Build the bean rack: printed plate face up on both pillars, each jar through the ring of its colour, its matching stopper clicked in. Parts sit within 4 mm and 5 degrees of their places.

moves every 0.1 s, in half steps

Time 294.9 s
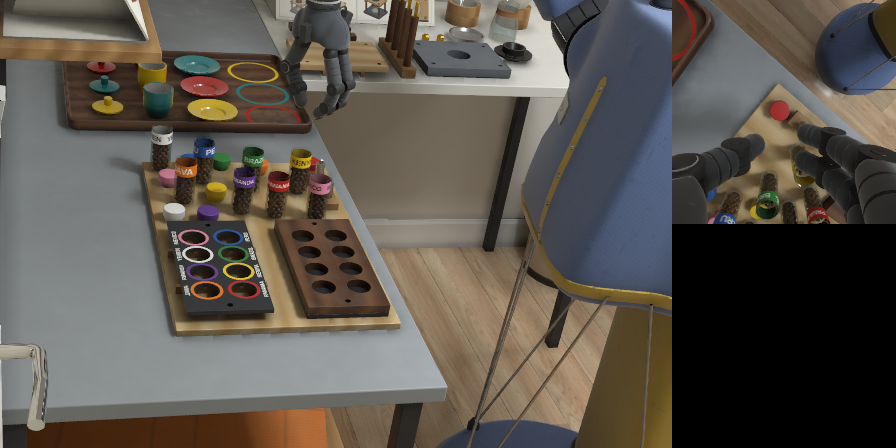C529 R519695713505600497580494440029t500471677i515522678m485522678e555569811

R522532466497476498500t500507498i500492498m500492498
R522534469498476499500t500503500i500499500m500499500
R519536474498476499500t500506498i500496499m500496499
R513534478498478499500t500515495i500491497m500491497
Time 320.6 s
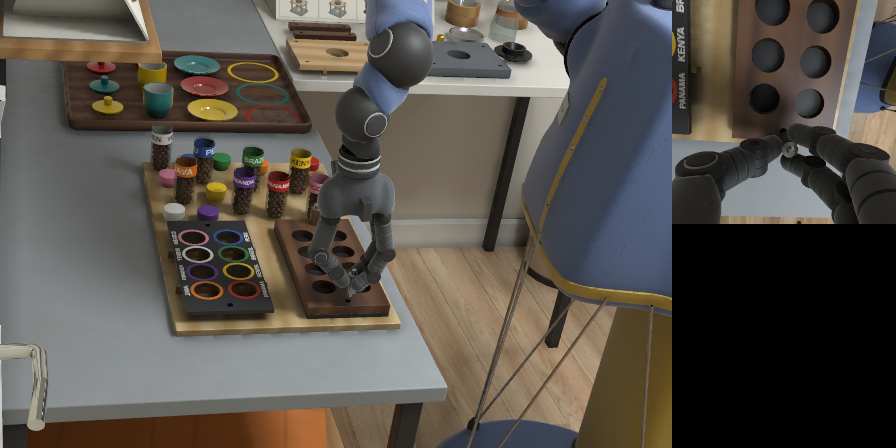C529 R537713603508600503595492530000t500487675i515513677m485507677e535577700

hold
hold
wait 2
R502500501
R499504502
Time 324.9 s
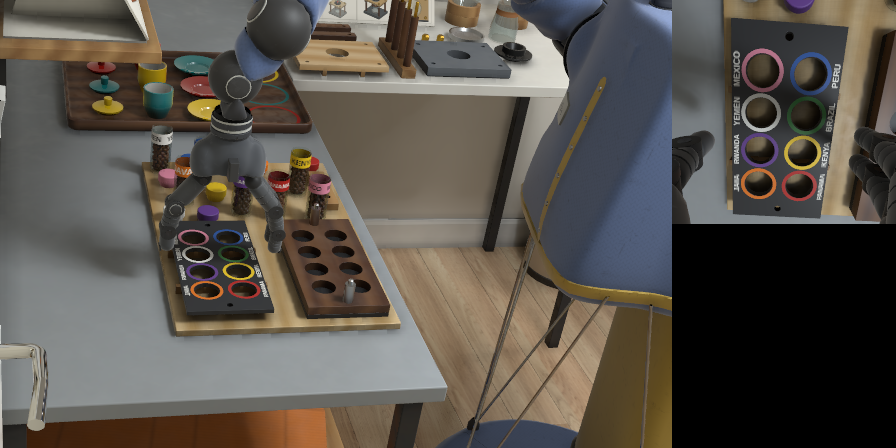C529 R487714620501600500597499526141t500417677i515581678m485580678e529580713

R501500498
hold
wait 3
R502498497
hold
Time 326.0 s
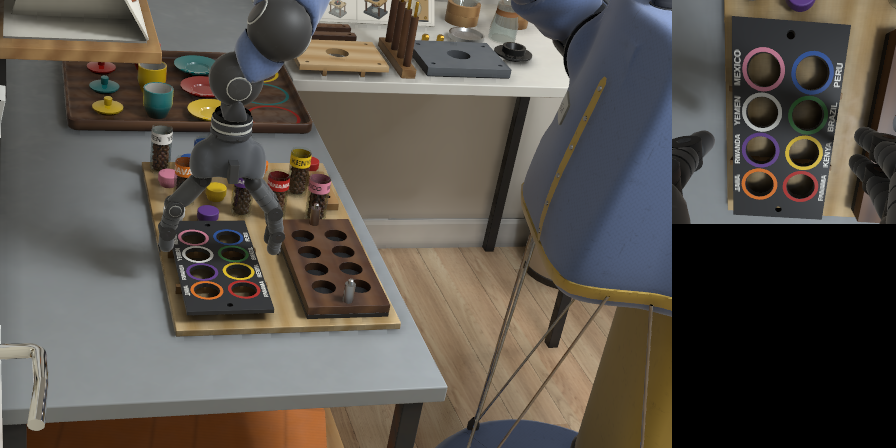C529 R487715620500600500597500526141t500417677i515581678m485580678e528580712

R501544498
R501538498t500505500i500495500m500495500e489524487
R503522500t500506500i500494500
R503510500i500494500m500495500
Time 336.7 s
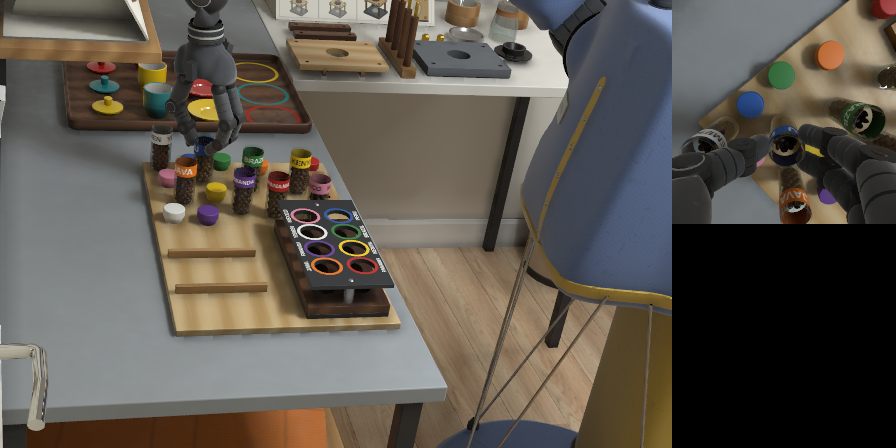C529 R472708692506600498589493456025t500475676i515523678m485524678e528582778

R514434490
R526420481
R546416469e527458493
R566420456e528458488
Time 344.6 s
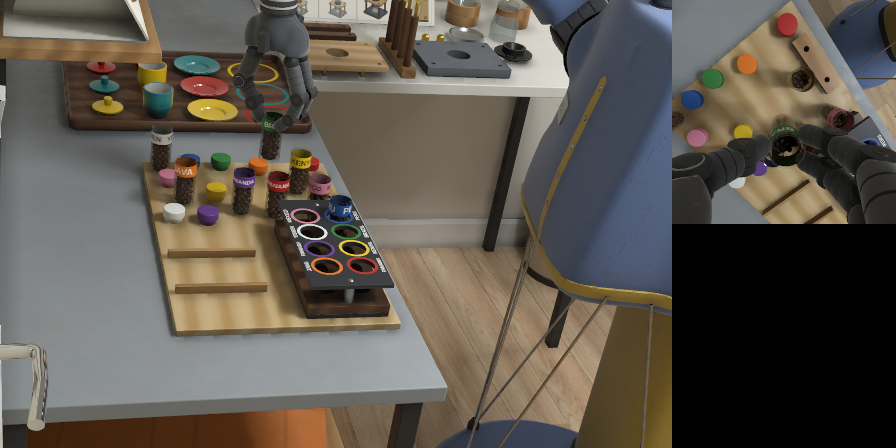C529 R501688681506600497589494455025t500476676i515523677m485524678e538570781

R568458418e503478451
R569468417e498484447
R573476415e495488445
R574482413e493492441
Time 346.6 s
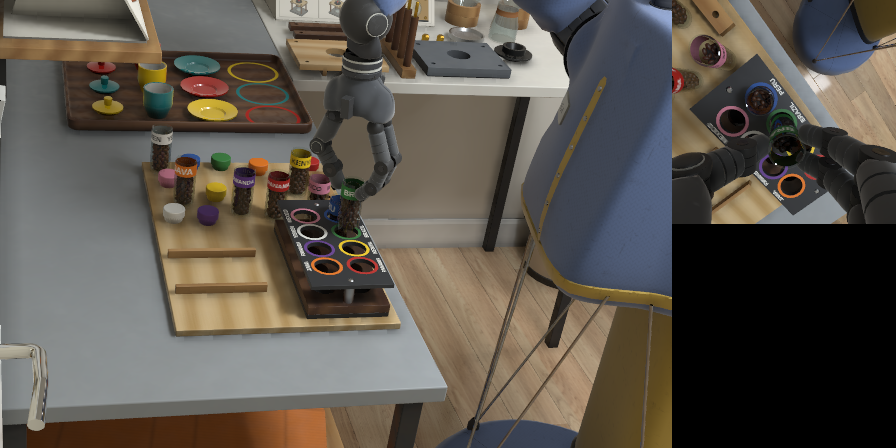C529 R535694640507600497589492456025t500476676i515523677m485524678e531571747

R501538498e485520490
R501546498
R504546498
R504542498
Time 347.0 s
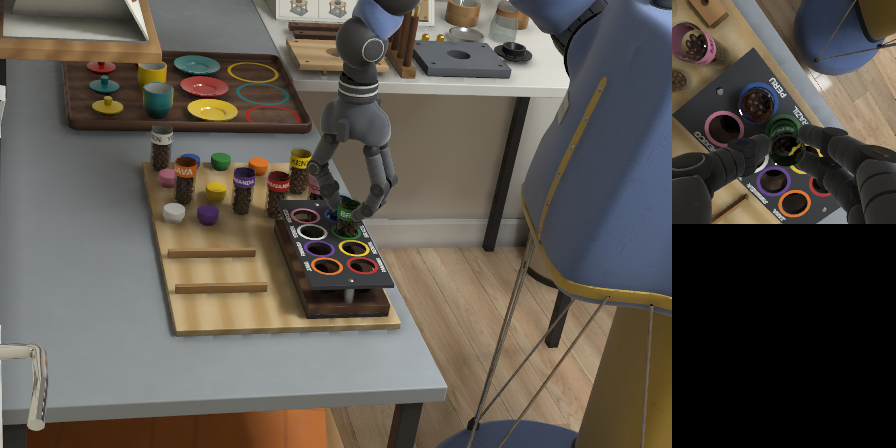C529 R535703640507600497589493456025t500476676i515523677m485524678e527576745

R503530500
R503518500
R503508500
hold
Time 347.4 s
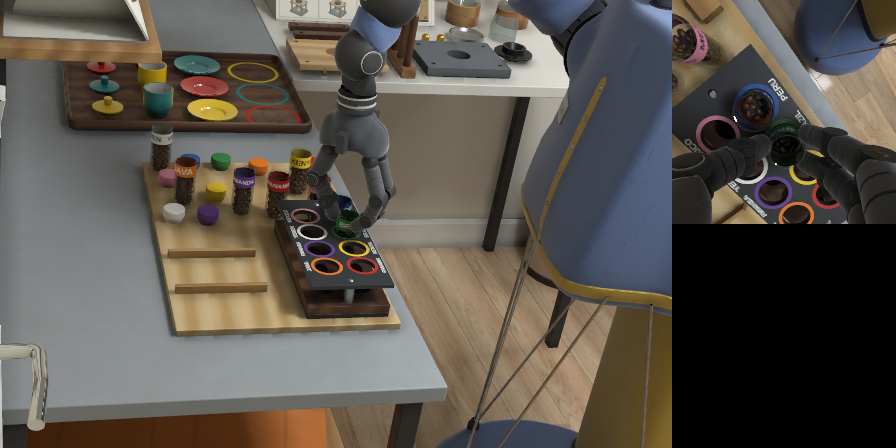C529 R535708640507600497589493456025t500476676i515523677m485524678e525579744

hold
Rt500511497i500492498m500491498
R501496498t500504499i500497499m500497499
Rt500499500i500501500m500501500
R502492497t500498500i500502500m500502500
R502482497t500497500i500503500m500503500
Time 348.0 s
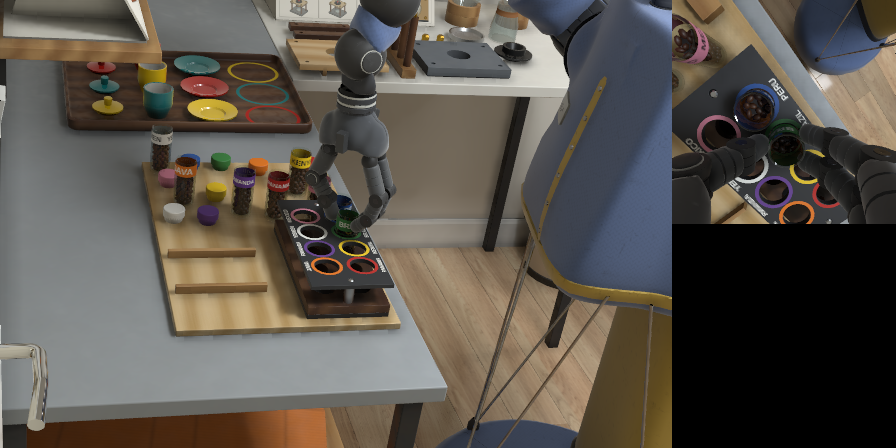C529 R535707640507600497589493456029t500473677i515525678m485525678e525579744

R500470500t500496500i500504500m500504500
R497456510t500495500i500505500m500504500e519472518
R494446523
R482448549t500498500m500502500
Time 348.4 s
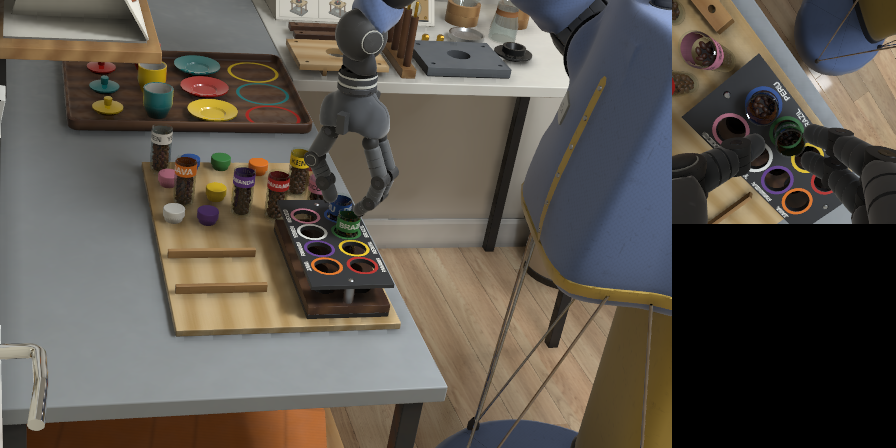C529 R534699642506600496589493456038t500469677i515530678m485529678e529573748

R470462577
R464476592e519492587
R464488595e521494588
R465494590
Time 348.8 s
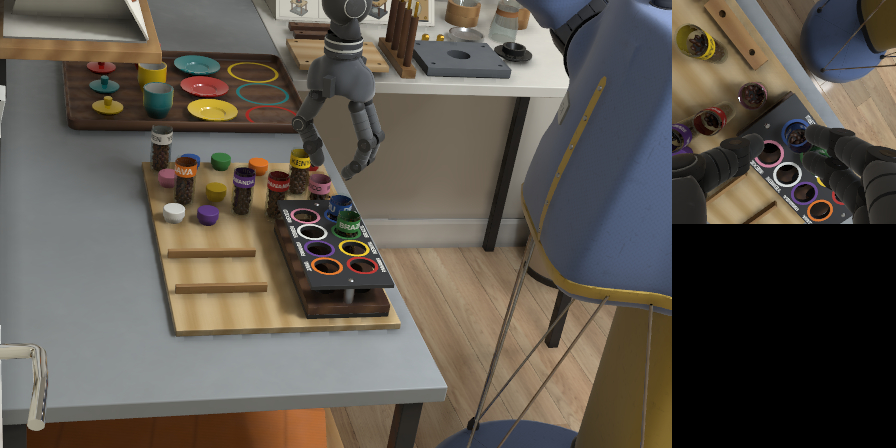C529 R527694661507600496589492456040t500468677i515530678m485530678e533571767

R464498592
R464506592
R464514592e517512573
R468518583
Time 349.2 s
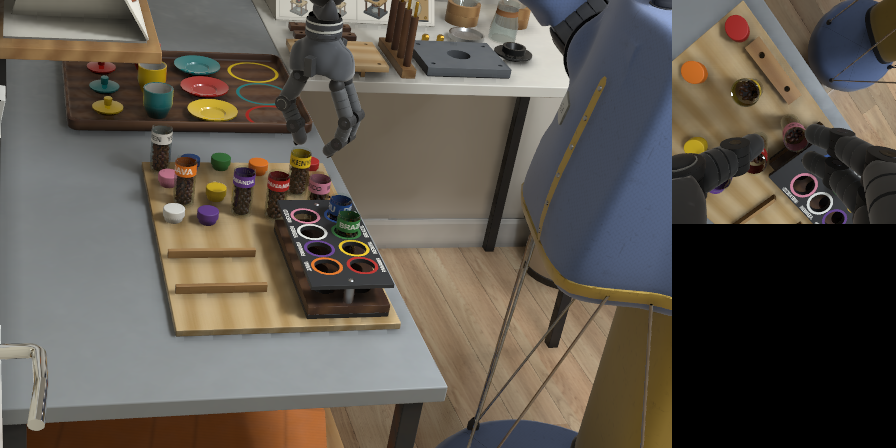C529 R519695680507600496589492456040t500468677i515530678m485530678e537573785

R472518573503500502500
R479518557
R485516538
R493510520
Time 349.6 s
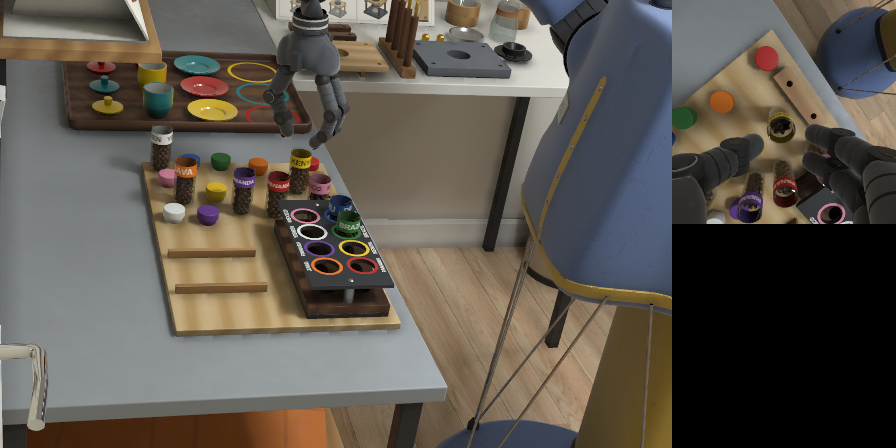C529 R514699693506600496589493456040t500468677i515530678m485530678e539577795

hold
hold
hold
hold
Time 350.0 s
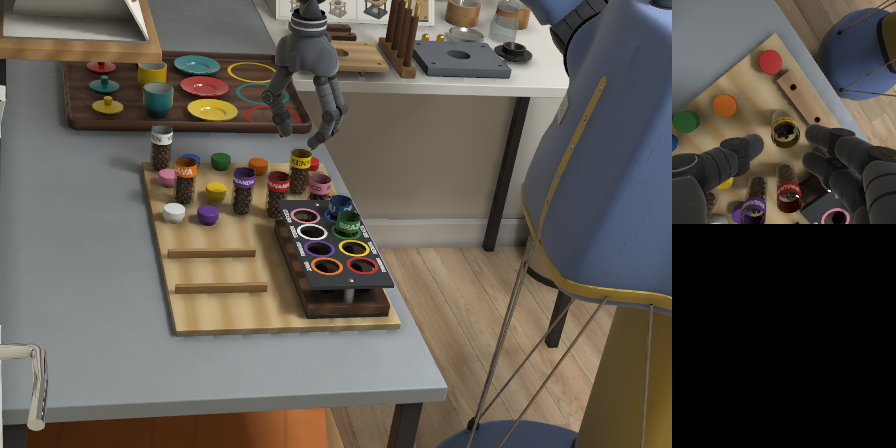C529 R514700694506600497589493456040t500468677i515530678m485530678e539577795

R502518497
R503536495e483520496
R505544496e480522493
R502536497t500504500i500496500m500495500e484520498
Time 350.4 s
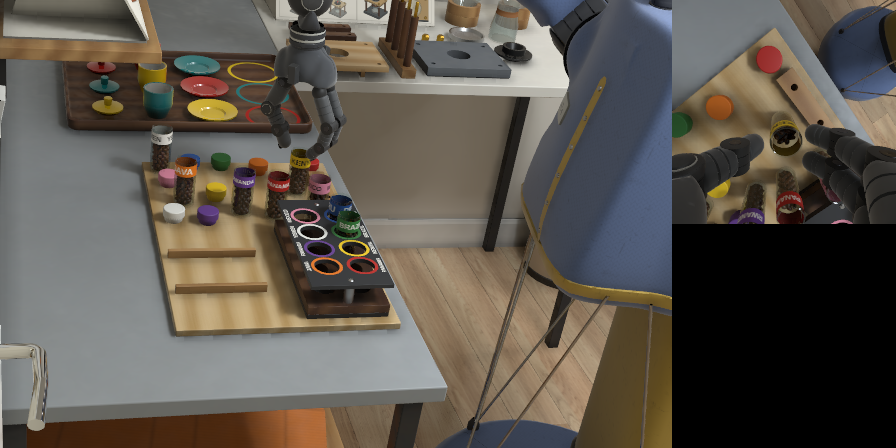C529 R514705694506600497589493456040t500468677i515530678m485530678e536579794

R504524498t500512500i500489500m500487500
R503512500t500512500i500489500
Rt500502499i500499500m500498499
Rt500505497i500498498m500496497
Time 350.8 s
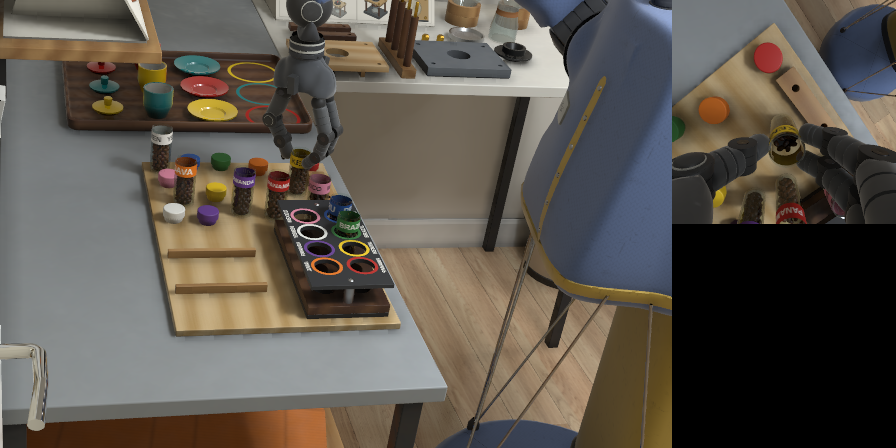C529 R514710694506600497589493456027t500474678i515524679m485524679e535581794

Rt500511495i500493497m500492496
Rt500514495i500490497m500490496
Rm500490497
R502496497i500490497m500489497
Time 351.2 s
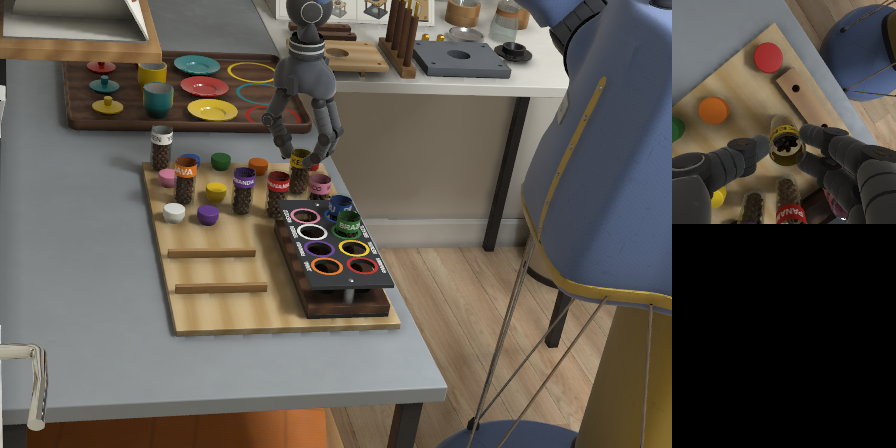C529 R514710694506600497589493456026t500476676i515524677m485524678e535582794

hold
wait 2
R502496497
hold
hold
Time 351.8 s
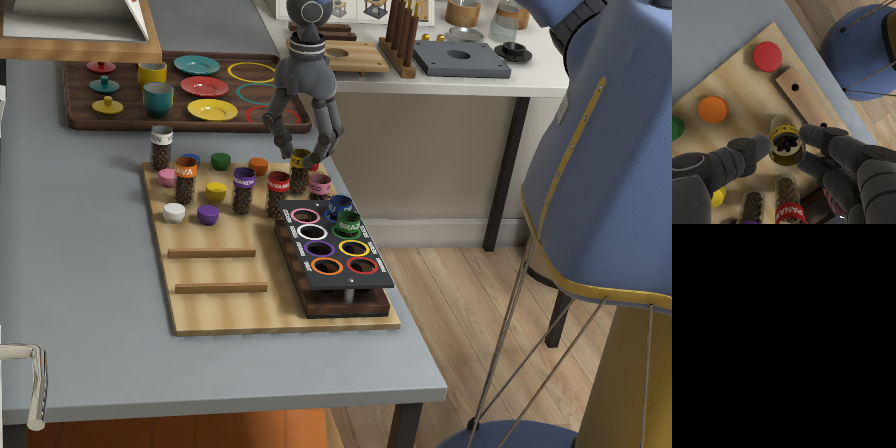C529 R514710694506600497589493456026t500476676i515524677m485523678e535581794

hold
R501482498
R502462497
R504438491
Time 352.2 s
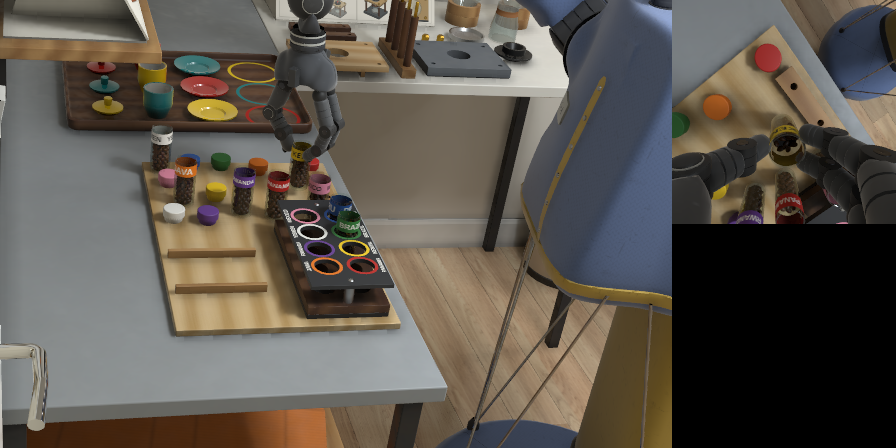C529 R514705693506600497589493456025t500475676i515524677m485523678e536580794

R508422481e526460494
R516414464e525454479
R522416445501498498500e518456464
R527428428e510462448
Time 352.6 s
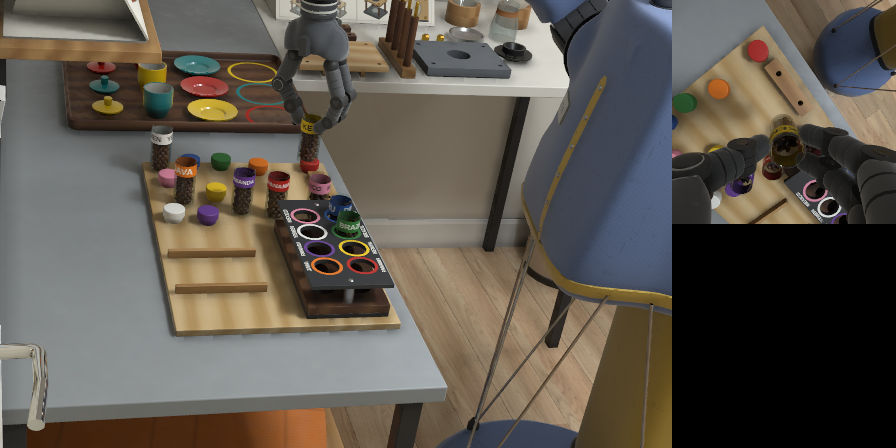C529 R518688685506600497590493456025t500476676i515524677m485523678e541570790

R530442416e503468438
R536454408e496476430
R539466405e491482427
R537476403e487488425
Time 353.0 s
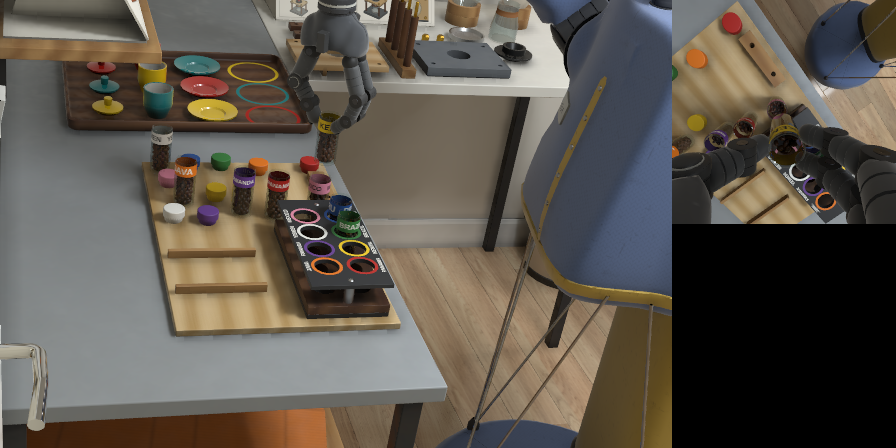C529 R524679666506600498590493456025t500476676i515524677m485523678e541564774

R538484402e487494422
R540492399e485500418
R540498399e484504415
R538506399e484508415
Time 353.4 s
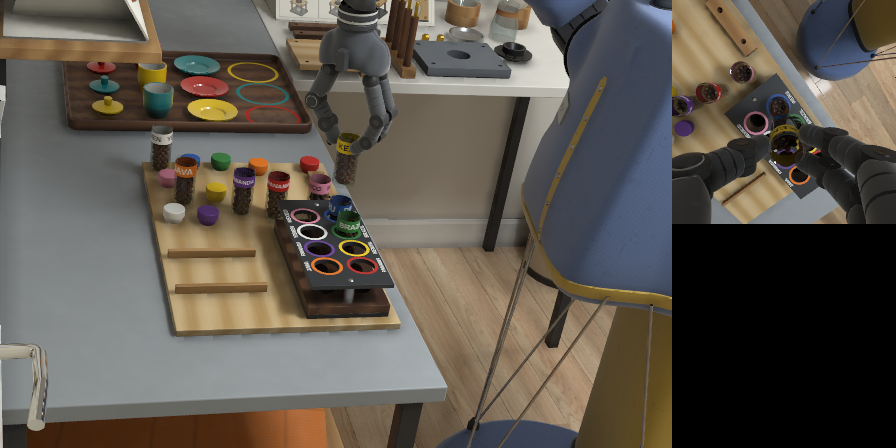C529 R532678645507600498590493456025t500476676i515524677m485523678e539562755

R537516403e484512415
R534526414e484518422
R528536429e480524434
R517542458e479528460
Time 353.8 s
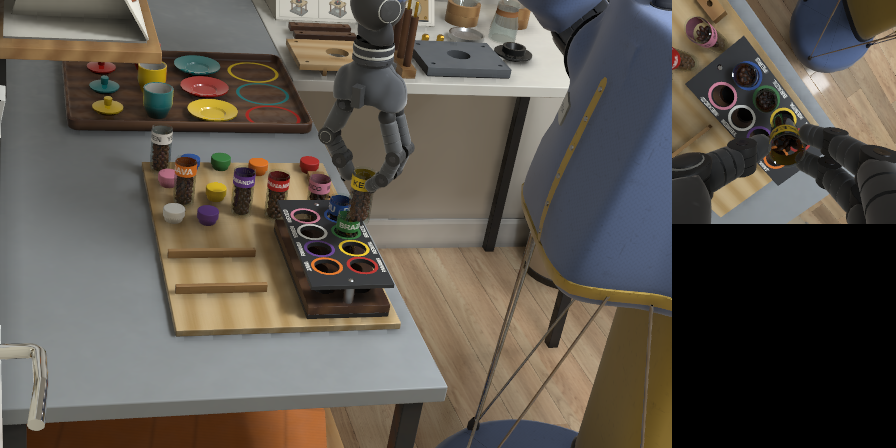C529 R538685628507600498590493456025t500476676i515524677m485523678e536565737

R508538486497500500500e480526486
R503522500
R502506501
hold
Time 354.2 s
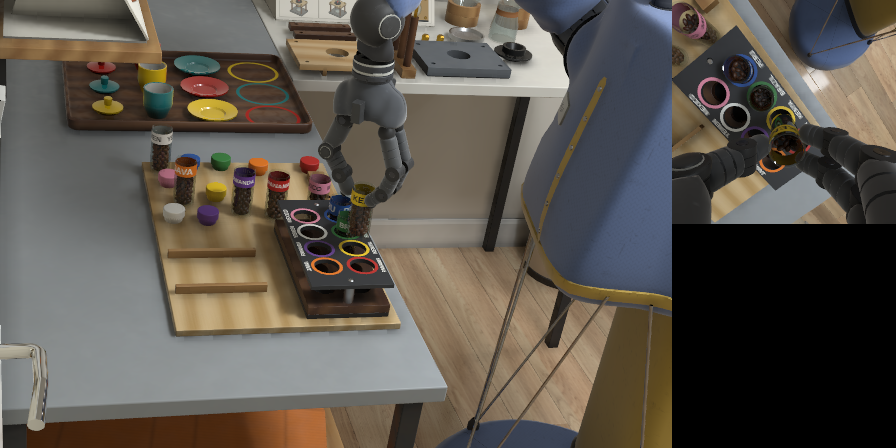C529 R538689627506600497590493456025t500476676i515524677m485523678e533568735

hold
R501510498
R500524500
R500532500
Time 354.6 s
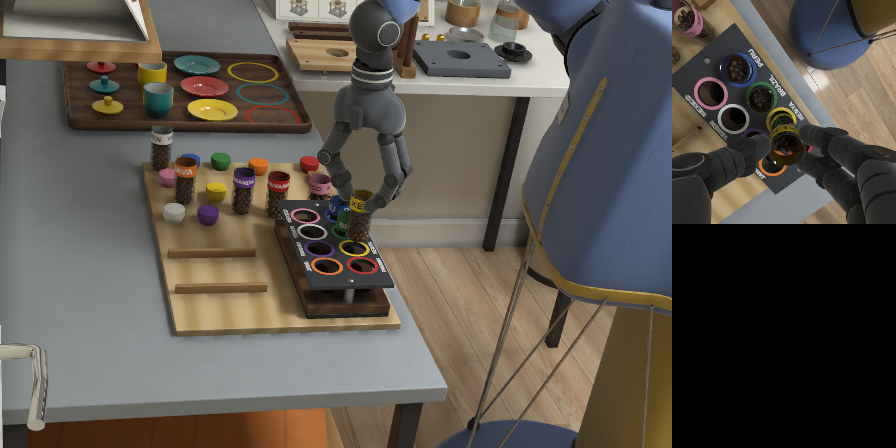C529 R538693628507600497590493456025t500476676i515524677m485523678e532570735

R501532498
R504538498
R504544498e483524490
R502544497e484524488
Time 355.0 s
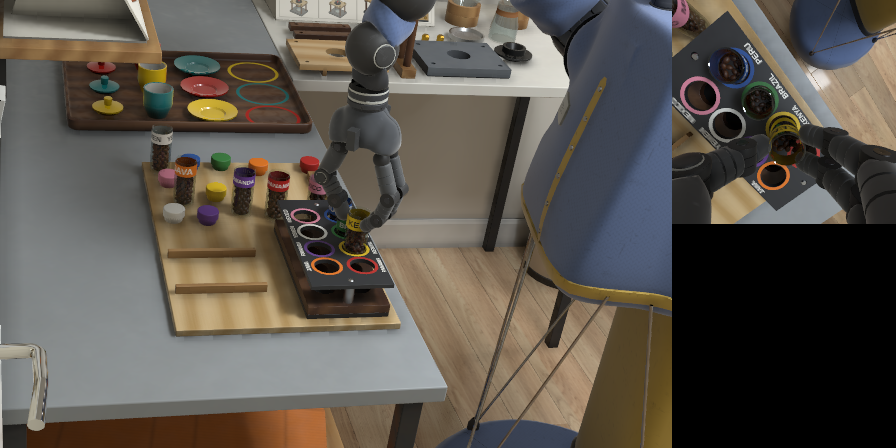C529 R538701628507600497590493456025t500476676i515524677m485523678e529574733

R503542500e483526490
R503532500e486522492
R503518500
R502508497
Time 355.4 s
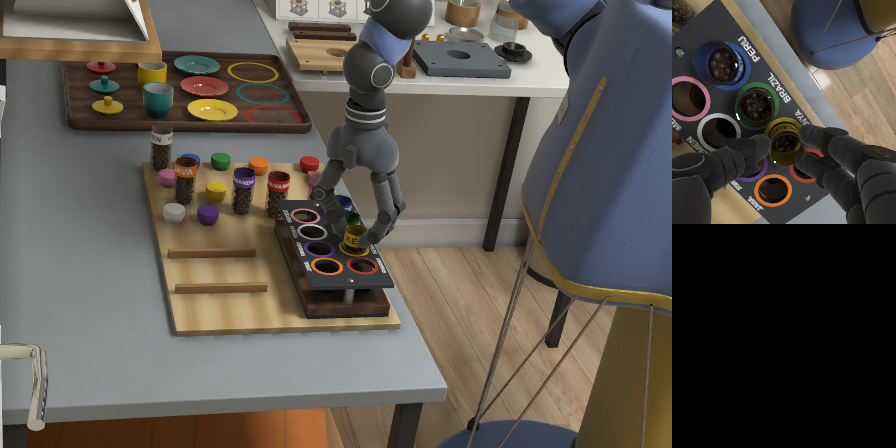C529 R538708628507600497590493456025t500475676i515524677m485523678e526578731

R501502498
hold
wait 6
Rt500507498i500495499m500495499
Rt500501500i500499500m500499500
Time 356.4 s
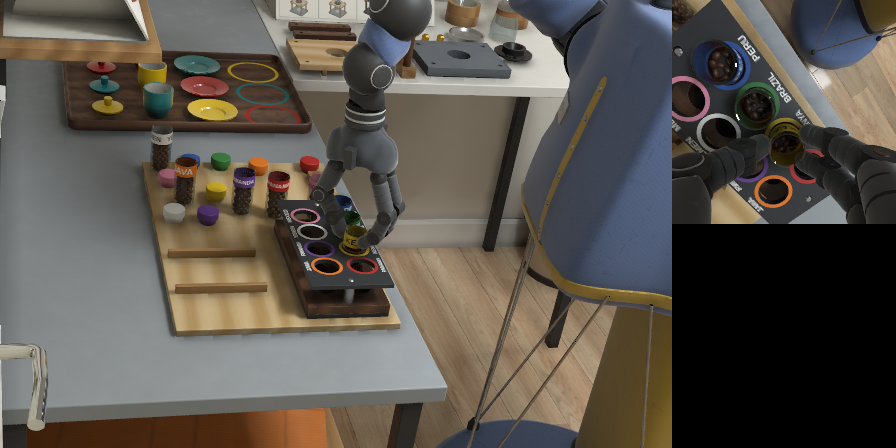C529 R538708628506600497590493456026t500475676i515524678m485523678e526579731

R503496500t500498500i500501500m500501500
R503494500t500497500i500503500m500503500
R502484497t500497500i500504500m500504500
R501472498500504500500t500497500i500504500m500504500
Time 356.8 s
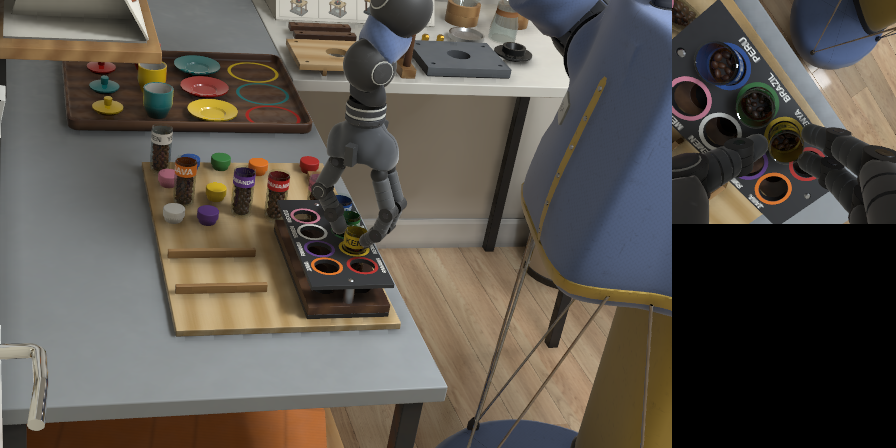C529 R538706628506600497590493456033t500472676i515528678m485526678e527578732

R499456509500516500500i500502500
R495446524500528500500t500498500i500501500m500503500
R486454551500538500500t500498500i500501500e508484567
R474472577500542500500m500502500e503494588
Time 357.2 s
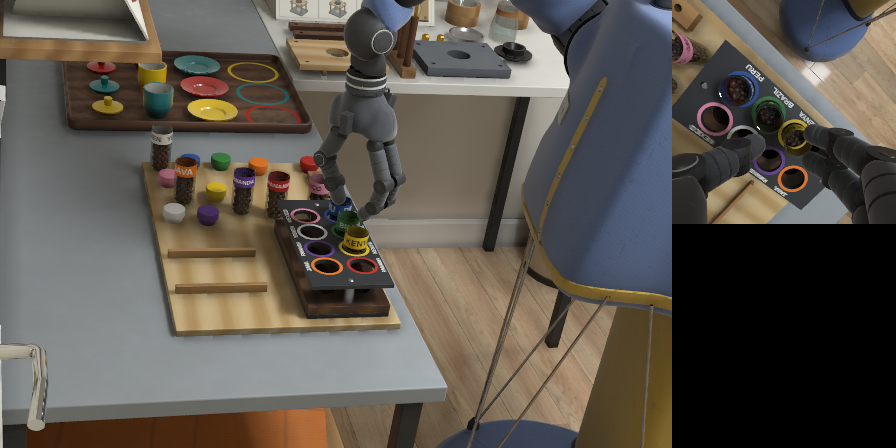C529 R535697635505600495578493438038t500469676i515529678m485530678e529574741

R471488592501542498500i500501500e497506601
R470498594501542498500t500499500i500501500e496514598
R471506592503542500500e499518595
R472510591502542501500e503520593
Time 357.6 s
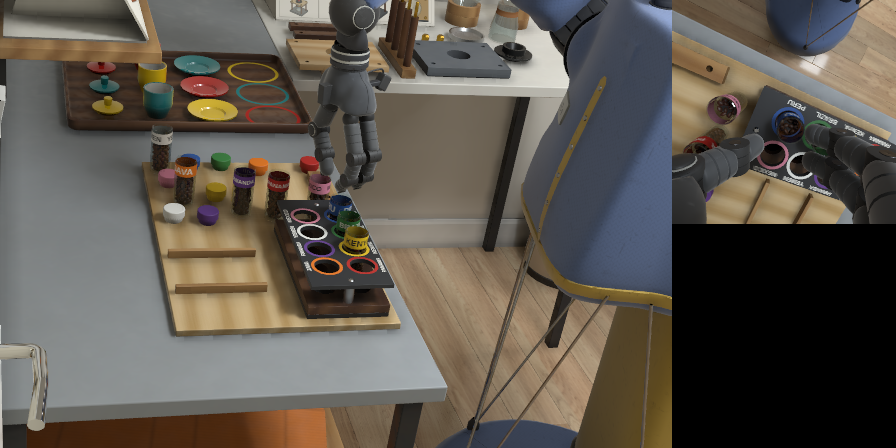C529 R529697656504600494555492417040t500468676i515530678m485530678e529576762

R474510585502542501500e503520588
R477510577502540501500e505520580
R483510559503534500500e504518560
R488508541503526500500e503514541
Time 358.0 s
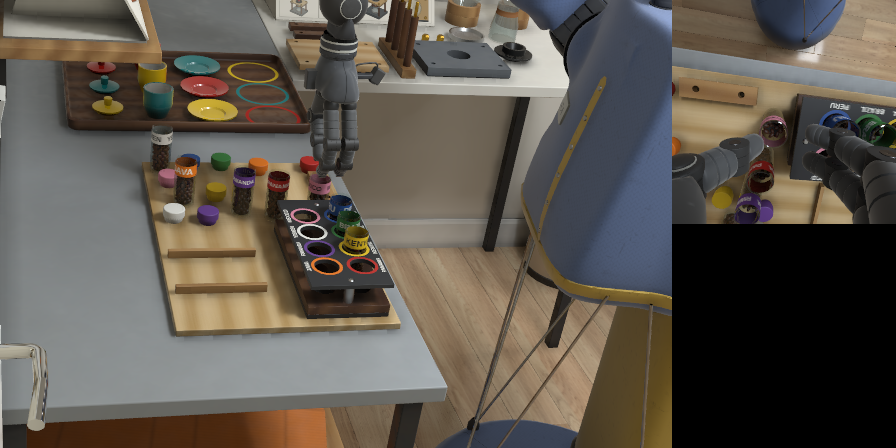C529 R524700671503600493530492405040t500468676i515530678m485530678e530580779

R494504518e500508520
R499500504e498504506
Re499502502
R504496498500500500500
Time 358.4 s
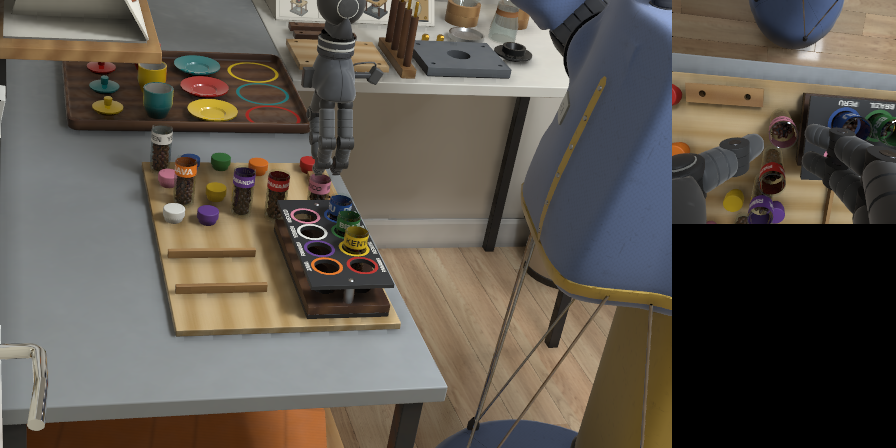C529 R524700672502600493527493404040t500468676i515530678m485530678e530581781

R503502500
R503518500
R501534498
R501542498
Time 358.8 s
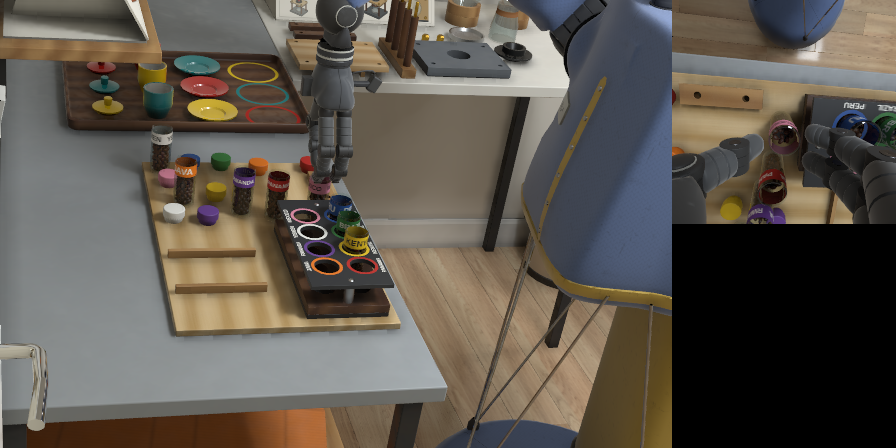C529 R524705672503600493527493404040t500468676i515530678m485530678e529583781

R503538500t500504500i500496500m500496500
R503524500t500512500i500488500m500488500e492512497
R504510498m500488500
Rt500502500i500498500m500498500
